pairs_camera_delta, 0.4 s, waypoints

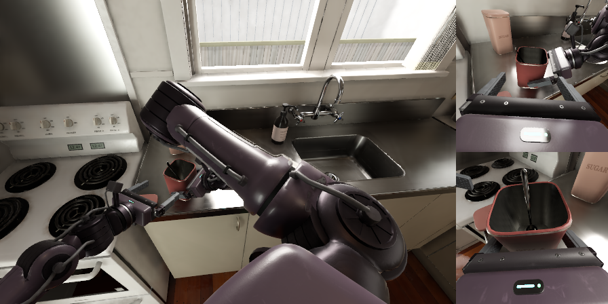R -166 116 711, -79 15 59, 40 -60 69, 110. L -213 121 587, 38 -28 88, 91 27 -31, 110. Camera 600, 0 -75 -66

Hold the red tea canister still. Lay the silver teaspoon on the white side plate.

R: position x=+6 y=-82 z=-75 rotation rx=-1.8 ry=-1.6 rz=-5.8 | L: position x=+0 y=+0 z=+0
